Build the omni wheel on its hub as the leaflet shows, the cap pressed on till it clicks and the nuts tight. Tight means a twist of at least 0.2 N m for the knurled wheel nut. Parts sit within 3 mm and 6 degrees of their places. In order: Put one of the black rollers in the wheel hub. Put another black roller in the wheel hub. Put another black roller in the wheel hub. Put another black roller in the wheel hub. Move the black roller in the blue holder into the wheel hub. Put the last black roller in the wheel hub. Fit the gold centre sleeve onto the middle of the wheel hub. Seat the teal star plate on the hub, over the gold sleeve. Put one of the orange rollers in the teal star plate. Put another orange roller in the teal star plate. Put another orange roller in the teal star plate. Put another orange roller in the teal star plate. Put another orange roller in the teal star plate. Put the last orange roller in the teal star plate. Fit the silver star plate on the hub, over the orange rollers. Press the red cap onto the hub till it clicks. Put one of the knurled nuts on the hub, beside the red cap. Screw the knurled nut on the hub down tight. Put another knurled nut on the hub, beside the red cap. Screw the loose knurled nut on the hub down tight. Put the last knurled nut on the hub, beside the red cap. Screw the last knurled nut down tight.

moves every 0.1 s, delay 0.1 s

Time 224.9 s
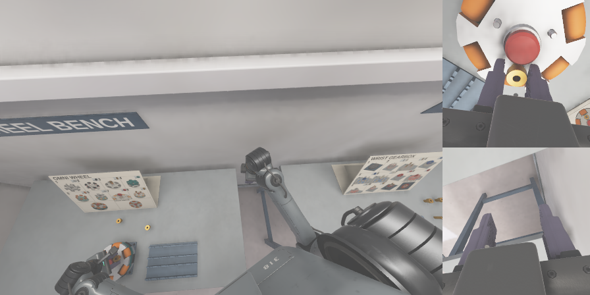C565 R526674293500600500508500600056e573648221 L370713204500600500446500584029e456651178

L501501507
L488500500
L483499492
L488499490
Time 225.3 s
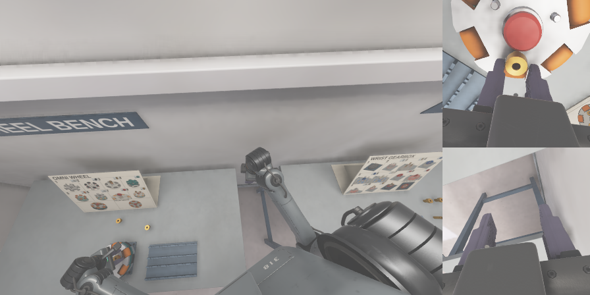C565 R526674293501600500508500600056e573648221 L371713206501600500446501584029e456651178

L499499492
L512500500
L518501509
L512501510
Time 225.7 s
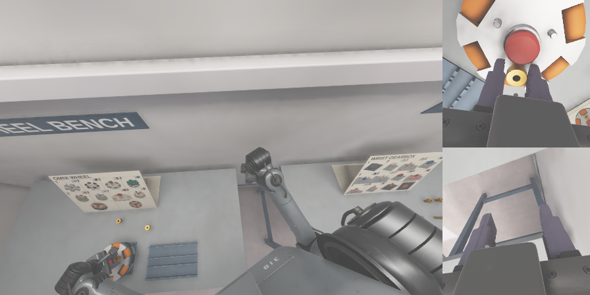C565 R526674293500600500508500600056e573648221 L370713204500600500446500584029e456651178

L500501507
L488500499
L483499492
L488499490
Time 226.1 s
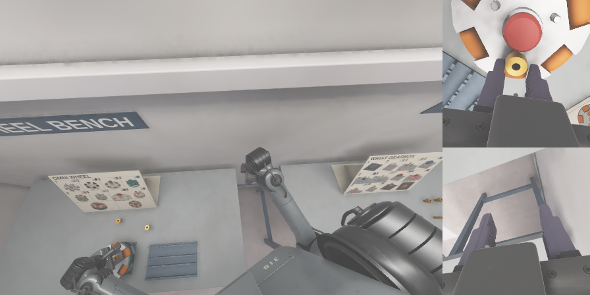C565 R526674293500600500508500600056e573648221 L371713206501600500446501584029e456651178

L499499492
L512500501
L518501509
L512501510
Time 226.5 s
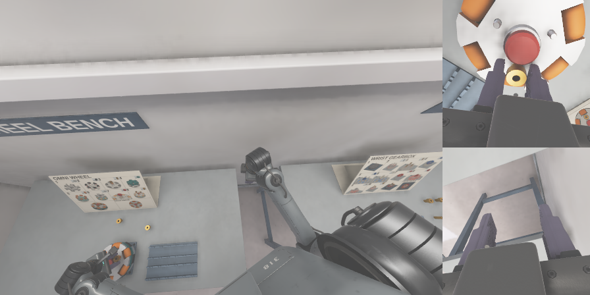C565 R526674293500600500508500600056e573648221 L370713204500600500446500584029e456651178

L500501507
L488500500
L483499492
L488499490
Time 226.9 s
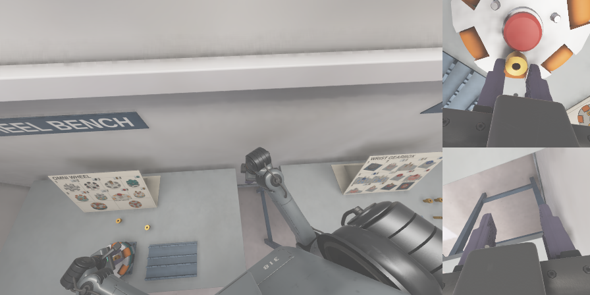C565 R526674293500600500508500600056e573648221 L372713207501600500446501584029e456651178

L499499492
L512500500
L518500508
L512501510
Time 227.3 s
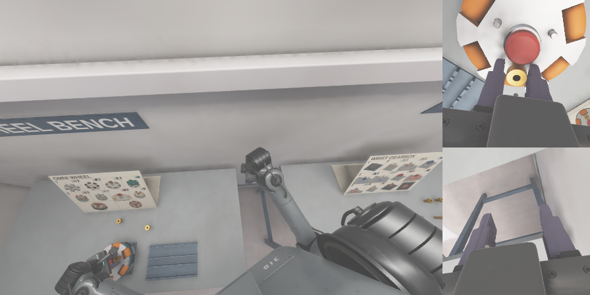C565 R526674293500600500508500600056e573648221 L369713203500600500446500584029e456651178

L501501508
L488500500
L483499492
L488499490
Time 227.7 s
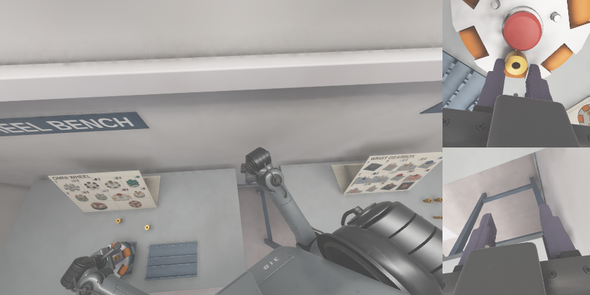C565 R526674293501600500508500600056e573648221 L371713206501600500446501584029e456651178

L499499492
L512500500
L517500508
L510501506
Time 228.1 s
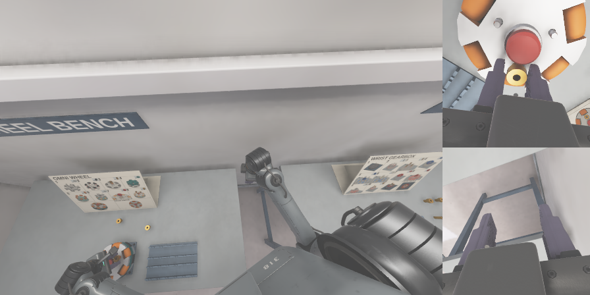C565 R526674293500600500508500600056e573648221 L369713203500600500446500584029e456651178

L500501502
L496501500
hold
hold
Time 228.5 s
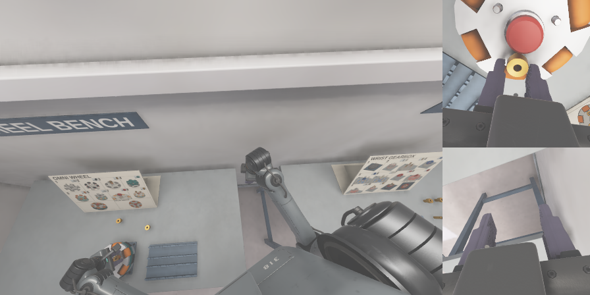C565 R526674293500600500508500600056e573648221 L371713206500600500446500584028e457651177

hold
L501500503
L501500505
L493500499
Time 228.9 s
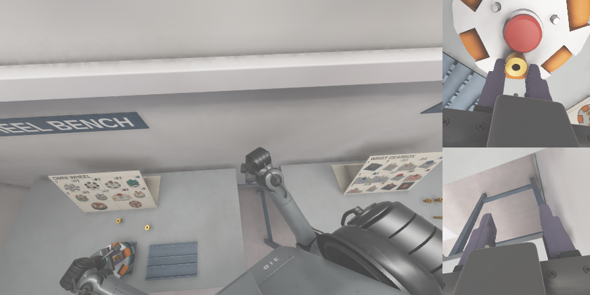C565 R526674293500600500508500600056e573648221 L372713206500600500446500584029e457651177

L486499493
L489499490
L499499492
L512500501
